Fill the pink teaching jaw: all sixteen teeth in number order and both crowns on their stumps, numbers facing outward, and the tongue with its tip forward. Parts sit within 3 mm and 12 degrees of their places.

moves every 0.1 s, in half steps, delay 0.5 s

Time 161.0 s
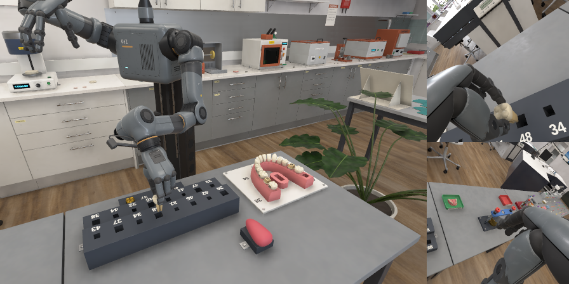C527 R391515430501600500458500409096t517487622i529606623m506607625r482607621e333487507 L467609387501600501437500578011t516473623i525436625m506456568r487459560e483586486

L596500535500534500500
L597500537500534500500
L598500538500534500500
L598500538500532500500
L598500538500532500500
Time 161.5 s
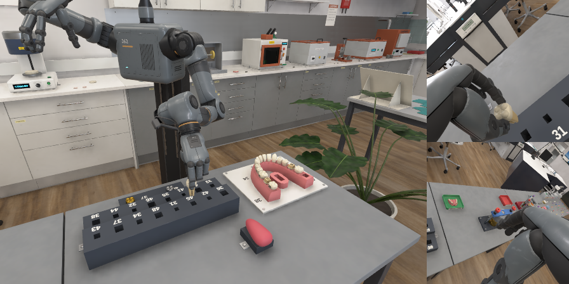C527 R392515430501600500459500409096t517487622i529606623m506607625r482607621e333487507 L493604396501600500466500594011t516473623i525437625m506456564r486458557e504586502

L598502541500532500500
L596502542500530500500
L594500543502530499500
L595500545502530499500
L595500545501528502500
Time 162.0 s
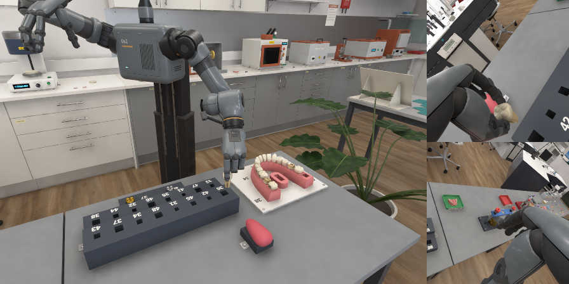C527 R392515430501600500458500409096t517487622i529606623m506607625r482607621e333487507 L520604406501600500498500600011t516473623i525437625m506456563r486458556e520579517

L594500546501528502500
L594500546500528500500
L593502549500526500500
L593500549500526500500
L593500549502526499500
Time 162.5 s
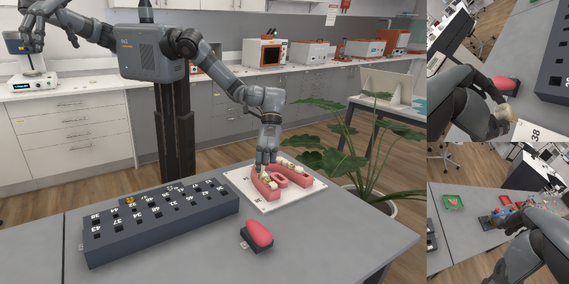C527 R392515430501600500458500409096t517487622i529606623m506607625r482607621e333487507 L547604419501600500526500597011t516473623i525437625m506456563r486458556e530569526

L591500550502524499500
L590504551501522497500t504489498m500499500
L584512550501522497500
L561526535500516500500
L536540520500508500500
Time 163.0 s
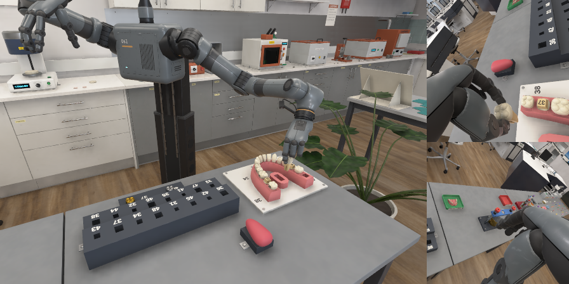C527 R392515430501600500458500409096t517487622i529606623m506607625r482607621e333487507 L573604432500600500550500587011t516473623i525437625m506456563r486458556e537561524

L516542511
L505532504
L500516500
hold
hold
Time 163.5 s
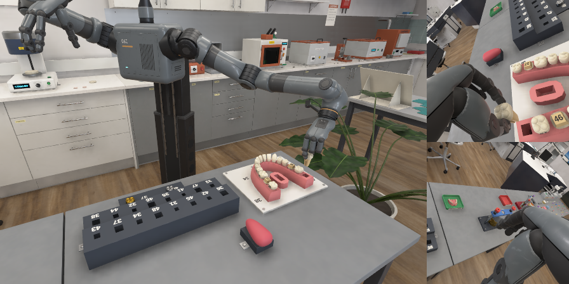C527 R392515430500600500458500409096t517487622i529606623m506607625r482607621e333487507 L591610443500600499564501577011t517473623i525436625m506455563r486458556e541553514

hold
L498512501500504500500
L497524499499506498500
L499530498
L500532500
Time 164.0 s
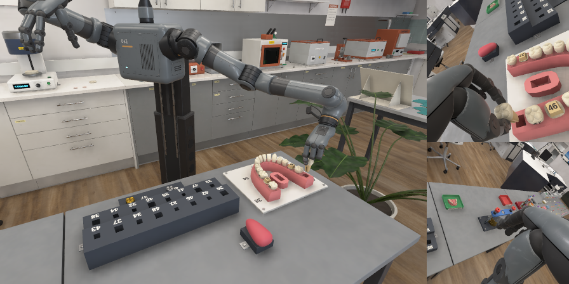C527 R392515430500600500458500409096t517487622i529606623m506607625r482607621e333487507 L592614443501600499564500577011t517473624i525436625m506455563r486458556e540554512

L500532500t501489498
L500532500
L500524500
L500518500t502492498i500508497
L500510500t501497499i500503499
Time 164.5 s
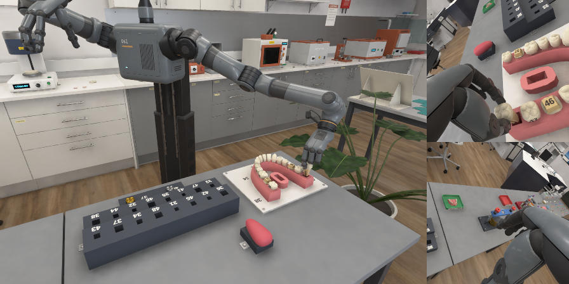C527 R392515430500600500458500409096t517487622i529606623m506607625r482607621e333487507 L592621443501600499566500576011t517473624i525436625m506455563r486458556e539555509

L500504500t500501500i500499500
Lt500501500i500499500
Lt500502500i500498500
L500500500t500502500i500498500
Lt501505500i501494500m500501502r500501502
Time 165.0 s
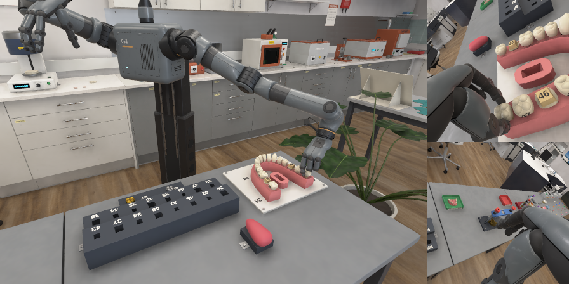C527 R392515430500600500458500409096t517487622i529606623m506607625r482607621e333487507 L592627443501600499566500576012t516474624i525436625m506455563r486458556e538555504

Li501493500m500501505r500501505
Lm500500506r500501505
Li500498500m500500506r500501506
L500496500m500500506r500501505
L500482500m500501505r500501504
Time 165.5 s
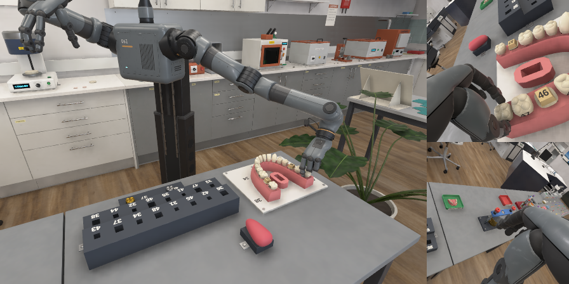C527 R392515430500600500458500409096t517487622i529606623m506607625r482607621e333487507 L592627443501600499566500576017t516477624i525432625m506455564r487458557e538555504

L498466501r500500503
L493446497
L484432489501502502500t500501500i500499500
L457444472501504502500
L430466454501504502500
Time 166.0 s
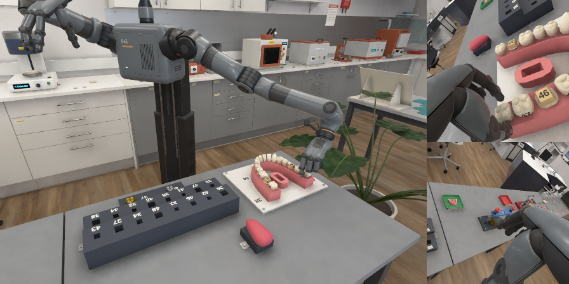C527 R392515430500600500458500409096t517487622i529606623m506607625r482607621e333487507 L592626443501600499566500576022t517480624i526427625m506456573r487460565e538555505

L413486445498504501500
L408496448498506501500
L406500457499506503500e487522513
L404500462499506503500
L401500469499506503500
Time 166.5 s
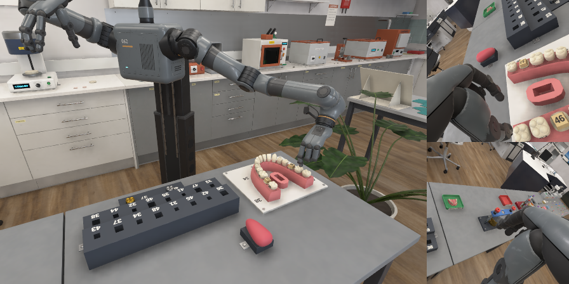C527 R392515431500600500458500409096t517487622i529606623m506607625r482607621e333487507 L583612437501600500567500574023t517481624i526426625m506457574r487460567e539557514

L400498474499506503500
L399500480498506501500
L397500485500506500500
L396500491501506502500
L396500495499508503500
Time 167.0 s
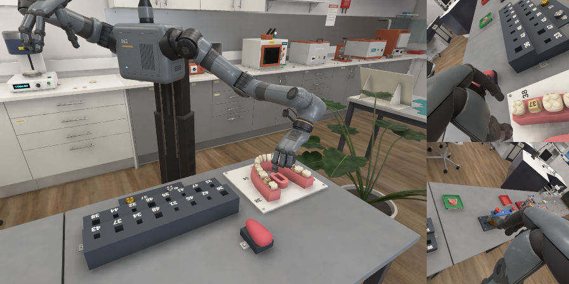C527 R392515430500600500458500409096t517487622i529606623m506607625r482607621e333487507 L557611425500600499571500570023t517481624i526426625m506457574r487460567e535564517

L397498500499508503500
L397498504499506503500
L397500509499506503500
L398500513501506502500
L397498516500506500500
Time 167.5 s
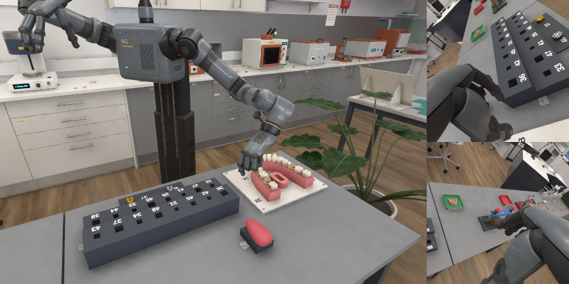C527 R392515430500600500458500409096t517487622i529606623m506607625r482607621e333487507 L528611421500600499575501566023t517481624i526426625m506457574r487460567e530569521

L399500519498506501500
L399500522499506503500
L400500524501508502500
L402504527501508502500
L404514528499506503500
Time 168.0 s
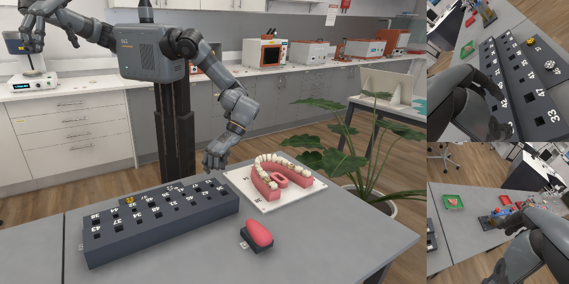C527 R392515430500600500458500409096t517487622i529606623m506607625r482607621e333487507 L500611423499600500579501561023t517481624i526426625m506457574r487460567e526574523

L413532527499504503500
L430550524500504500500
L459560513
L486562504
L500550500e486510508
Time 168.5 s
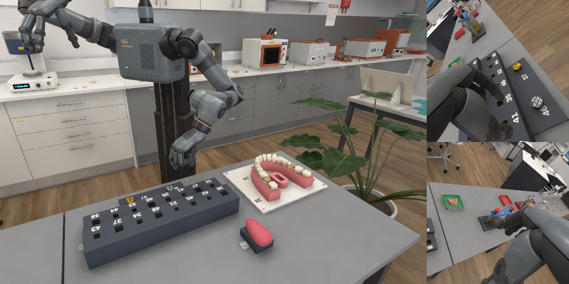C527 R392515430500600500458500409096t517487622i529606623m506607625r482607621e333487507 L472613430498600500583502556023t517481624i526426625m506457574r487460567e522578525

L503534501
L501516502
hold
L500500500
hold
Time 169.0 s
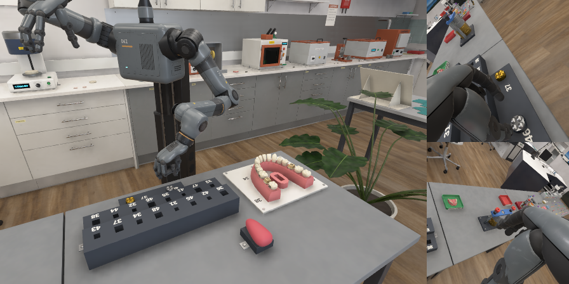C527 R392515430500600500458500409096t517487622i529606623m506607625r482607621e333487507 L462628433498600500584502555023t517481624i526426625m506457574r487460567e517581526

L502502499
L502514499500502500500
L503528501
L503534501499502498500
L500536500t500497500i500503500
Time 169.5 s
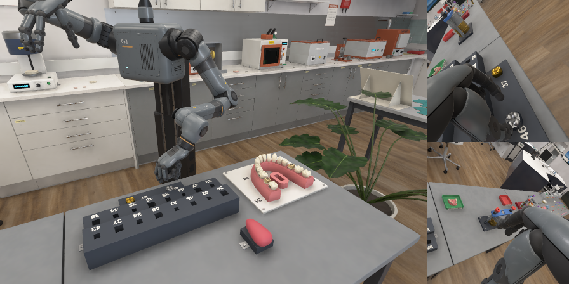C527 R392515430501600500458500409096t517487622i529606623m506607625r482607621e333487507 L462630433498600500584502555023t517481624i526426625m506457574r487460567e516582527

L500530500t500494500i499505500
L500522500i500505500
L500510500t500495500i500506500
Lt500496500i500506500
Lt500496500i500503500
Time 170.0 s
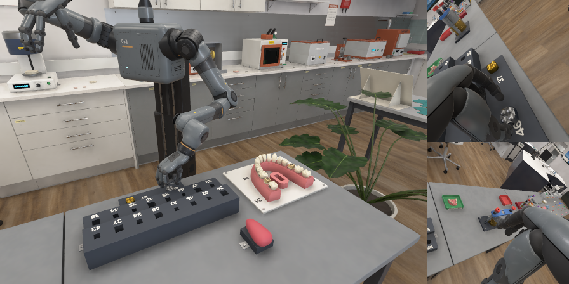C527 R392515430500600500458500409096t517487622i529606623m506607625r482607621e333487507 L463637433498600499584502554022t517481624i526427625m506457574r487460567e515582526

Li500504499
L500502500t501493498i500507497m500500497r500500497
Lt501492498i499508498
Lt501490498i499509498m500500497r500500497
Lm500500497r500500497
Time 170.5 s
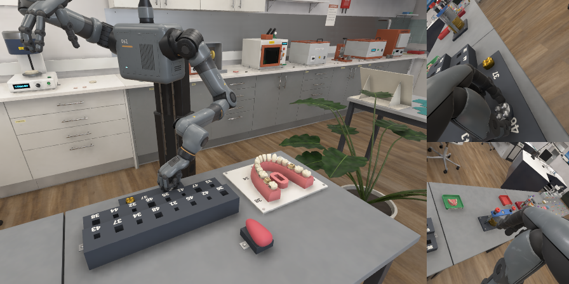C527 R392515431500600500458500409096t517487622i529606623m506607625r482607621e333487507 L463640433498600499584502554014t517475624i525433626m506457574r487460567e515583526

L500498500t501491498m500500497r500500497
L500484500m500500497r500500497
L500462500
L500438500m500500497r500500497
L504420500500496500500e510492501
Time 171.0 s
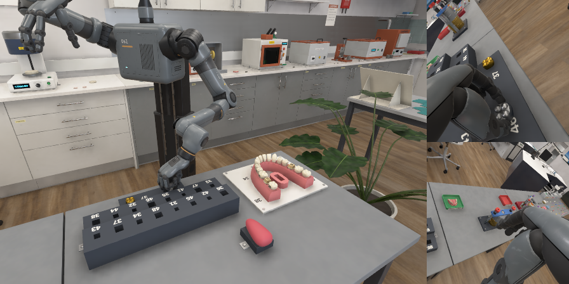C527 R392515431500600500458500409096t517487622i529606623m506607625r482607621e333487507 L463640433499600499584502554013t516475624i525434625m506456571r487460563e515583526

L520414495500486500500e508494509
L537420492500474500500m500499498r500499498
L546444491500468500500
L548466490500466500500
L548480490501464502500t502491498m500499499r500498499
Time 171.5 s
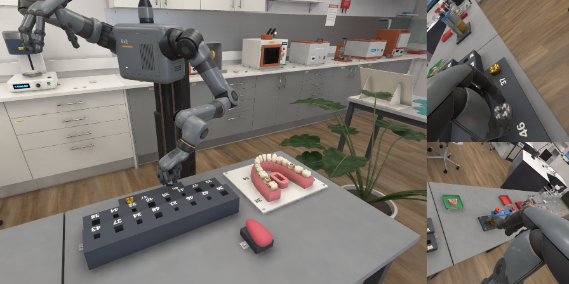C527 R392515430500600500458500409096t517487622i529606623m506607625r482607621e333487507 L463627433498600499584502555013t516474623i525434625m506456566r487460559e517581527

L549488491500462500500
L546494491500462500500
L544498492500464500500
L545500494499464498500
L544500495499464498500
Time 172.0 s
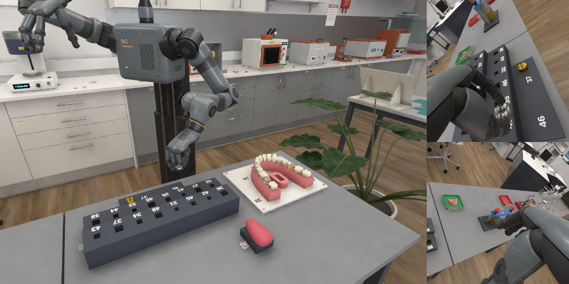C527 R392515430500600500458500409096t517487622i529606623m506607625r482607621e333487507 L475613430498600499564502577013t516474623i525434625m506455564r487458556e517580532

L544500495500464500500
L544500495500464500500
L542498496500464500500
L540498497499464498500
L540500497501462497500
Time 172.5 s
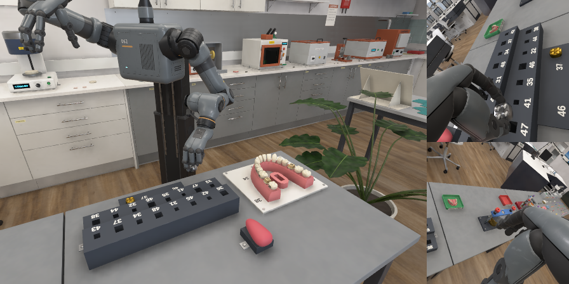C527 R392515430500600500458500409096t517487622i529606623m506607625r482607621e333487507 L488612428499600498533503594013t516474623i525434625m506455564r486457556e512583538

L539500499502462499500
L538500500500464500500
L537500499499464498500e499502498
L537500499500464500500e504500495
L538500500500464500500t503491498e493504492
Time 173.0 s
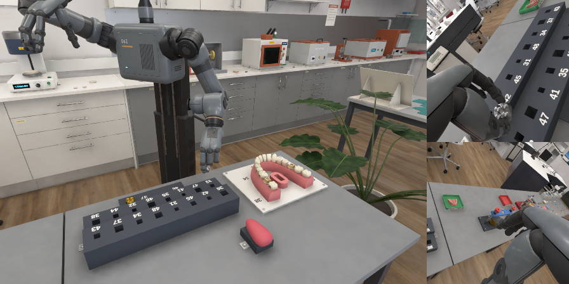C527 R392515430500600500458500409096t517487622i529606623m506607625r482607621e333487507 L500612427500600498498502600013t516474623i525434625m506455564r486457556e505586539

L536500501500464500500e503500493
L536500501502464499500e508498490
L535500500501464497500e496506486
L533500501499464498500e484510482
L533500504500462500500e481512481
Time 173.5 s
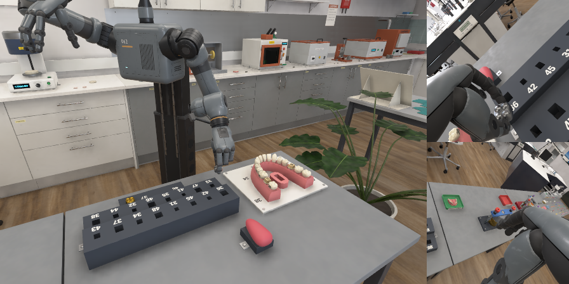C527 R392515430500600500458500409096t517487622i529606623m506607625r482607621e333487507 L510612427500600497464502593013t516474623i525434625m506455564r486457556e502587538

L532500502500462500500e495506480
L532500502502464499500e509500480
L533498504502464499500e508500479
L533500504500464500500e497504476
L533500504499464498500
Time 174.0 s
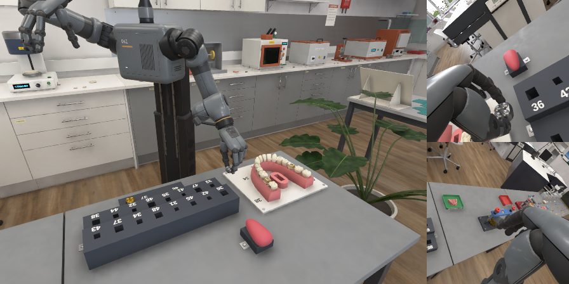C527 R392515430500600500458500409096t517487622i529606623m506607625r482607621e333487507 L520612428501600498433502574014t517474623i525434625m506455564r486457556e500589534

L528500504502464499500
L528498504502464499500
L528500504500464500500
L529500506500464500500
L529500506500464500500
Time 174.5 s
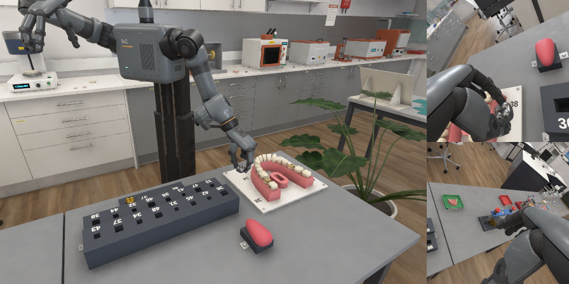C527 R392515430500600500458500409096t517487622i529606623m506607625r482607621e333487507 L529613429502600498412503547014t517474623i525434625m506455564r486457556e500590528

L529500506502464499500
L526500505502464499500
L526500505499462498500
L526500505499462498500
L527502507502464499500
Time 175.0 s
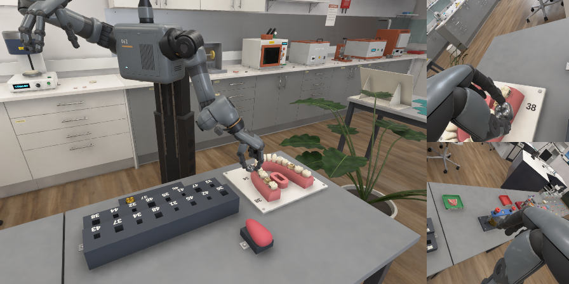C527 R392515430500600500458500409096t517487622i529606623m506607625r482607621e333487507 L537613430502600499401502513014t517474623i525434625m506455564r486457556e496591519

L527502507502464499500
L526504505500464500500
L525506506500464500500
L523508507500466500500e486494462
L520516506500472500500e476496465
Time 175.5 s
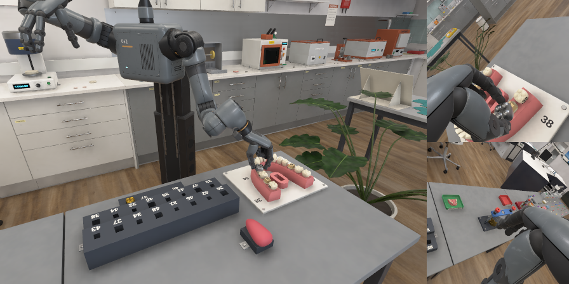C527 R392515430501600500458500409096t517487622i529606623m506607625r482607621e333487507 L545613432503600501403503478014t517474623i525434625m506455564r486457556e494591509

L515526505502478499500
L508530502
L503526501499496498500
L498516501
hold
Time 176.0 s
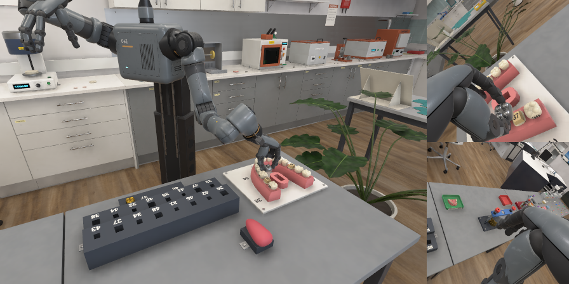C527 R392515430500600500458500409096t517487622i529606623m506607625r482607621e333487507 L551616434502600501415502448014t517474623i525434625m506455564r486457556e491590499

L500500500
hold
L500500500
L498508501502502499500
L498516501502504499500
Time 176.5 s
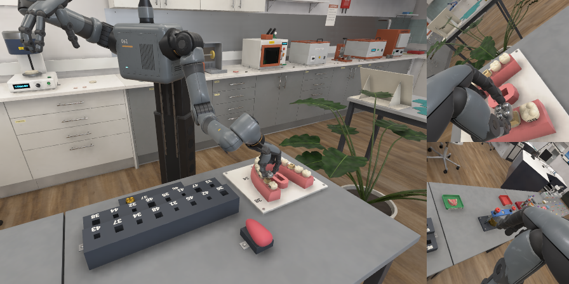C527 R392515430500600500458500409096t517487622i529606623m506607625r482607621e333487507 L552621434503600502418503443014t517474623i525434625m506455564r486457556e490589498

L498520501
L498520501
L500520500t501492498i499510497
L500516500t501494499i500507498
L500510500t501498500i500502500
Lt501500500i500499500
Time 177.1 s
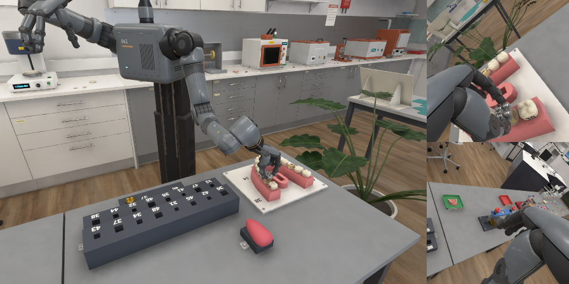C527 R392515430500600500458500409096t517487622i529606623m506607625r482607621e333487507 L552624434503600503417504445014t517474623i525434625m506455564r486457556e490590499

L500504500t500501500i500498500
Lt500502500i500498500
Lt500502500i500498500
Lt500505500i500494500m500501502r500501502
Lm500501505r500502506
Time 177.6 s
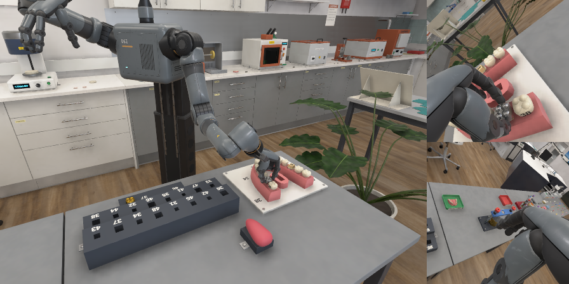C527 R392515430501600500458500409096t517487622i529606623m506607625r482607621e333487507 L552628434503600502417504445015t517475624i525433625m506455564r486457556e489590499

Lm500500506r500503506
L500498500m500500506r500502506
L500484500m500500505r500501505
L500466500m500501505r500500504
L497446499500504500500
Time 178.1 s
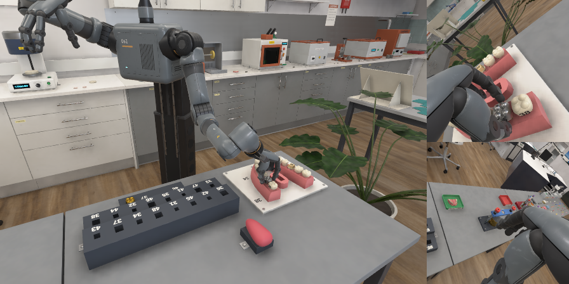C527 R392515430500600500458500409096t517487622i529606623m506607625r482607621e333487507 L552628434503600503417504445022t517480624i526427625m506456566r487458558e489590499

L491430496500510500500t500501500
L480442494502520499500e494502501
L469466488502530499500
L464484482501536502500
L462490483501538502500
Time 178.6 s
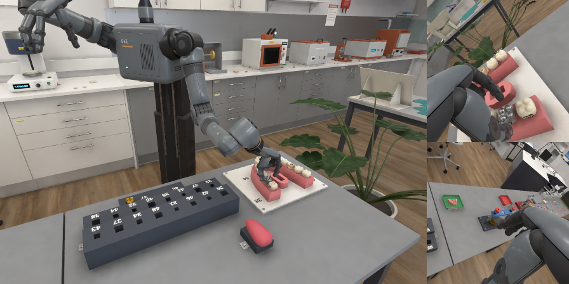C527 R392515430500600500458500409096t517487622i529606623m506607625r482607621e333487507 L552621434503600502416504446024t517481624i526426625m506456574r487460566e490590499

L462494483500538500500
L463498485498536501500
L461500486498536501500
L460500484500536500500
L460500484500536500500
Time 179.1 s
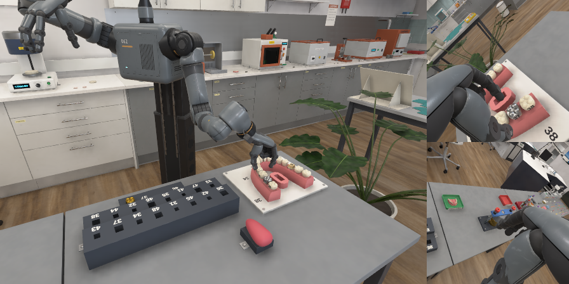C527 R392515430500600500458500409096t517487622i529606623m506607625r482607621e333487507 L544612430504600502404504471024t517482624i526426625m506456575r487460566e488591503

L460500484498538501500e506504529
L459500487498538501500e525500534
L459500487500536500500e544494534
L458500488501536502500e538492528
L458500488499536503500e522496524
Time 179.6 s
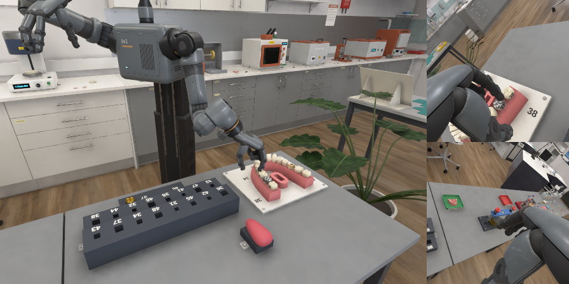C527 R392515430500600500458500409096t517487622i529606623m506607625r482607621e333487507 L533611426504600500400504506024t517482624i526426625m506456575r487460566e486593510

L456500489498538501500
L455498488500538500500
L455498488500536500500
L454500490499536503500
L455502492499536503500
